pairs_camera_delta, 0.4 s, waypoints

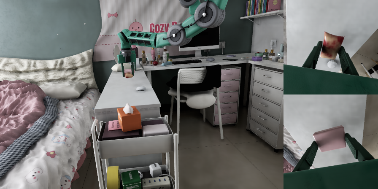R -94 -183 1456, 7 96 28, 99 -9 5, 83. L -87 -121 1271, 7 96 28, 97 -13 22, 50. Base. Camera 1033, -7 -96 -28

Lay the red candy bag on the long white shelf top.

R: position x=-14 y=+9 z=+53 grip=-6 | L: position x=-8 y=+10 z=+51 rotation rx=+0.3 ry=+5.5 rz=+1.5 grip=-3 | base forward=+0 left=+0 turn_left=+0.0
